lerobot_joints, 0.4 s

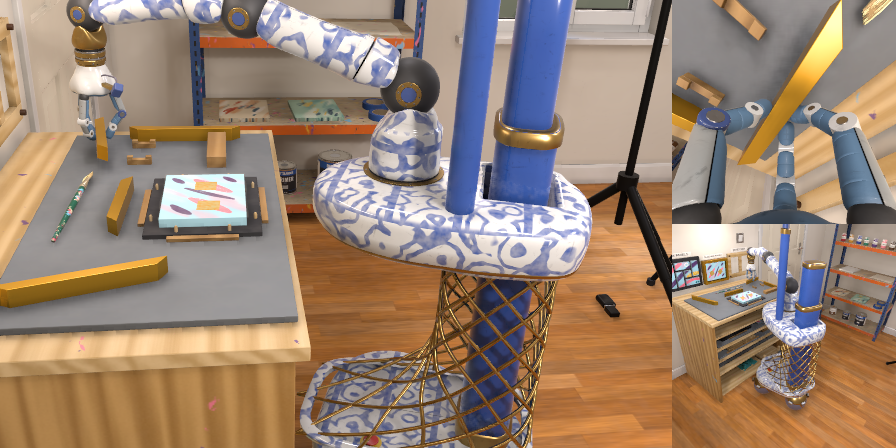R joints -4 63 -7 37 5 78 -30, 710 17 868, 3 -2 -100, 87 50 2, 17, tips 0 -22 147, 10 9 144, -10 9 144. Torso joints 460. Base. Camera -79 1377 1391, 17 -88 -43, -98 -21 3
{"j1.pos": -4.1, "j2.pos": 63.1, "j3.pos": -6.8, "j4.pos": 37.2, "j5.pos": 5.2, "j6.pos": 78.0, "j7.pos": -29.9, "grip.pos": 12, "thumb_x.pos": 0.0, "thumb_y.pos": -22.5, "thumb_z.pos": 146.5, "index_x.pos": 10.2, "index_y.pos": 9.0, "index_z.pos": 143.9, "middle_x.pos": -10.1, "middle_y.pos": 9.0, "middle_z.pos": 143.9, "t1.pos": 459.7, "forward.pos": 0.0, "left.pos": 0.0, "turn_left.pos": 0.0}

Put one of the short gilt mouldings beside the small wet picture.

{"j1.pos": -5.7, "j2.pos": 45.4, "j3.pos": -3.7, "j4.pos": 64.8, "j5.pos": 1.4, "j6.pos": 68.8, "j7.pos": -46.8, "grip.pos": 2, "thumb_x.pos": 0.0, "thumb_y.pos": -13.4, "thumb_z.pos": 142.6, "index_x.pos": 8.0, "index_y.pos": 4.3, "index_z.pos": 141.7, "middle_x.pos": -7.9, "middle_y.pos": 4.0, "middle_z.pos": 141.9, "t1.pos": 459.7, "forward.pos": 0.1, "left.pos": 0.0, "turn_left.pos": 0.0}
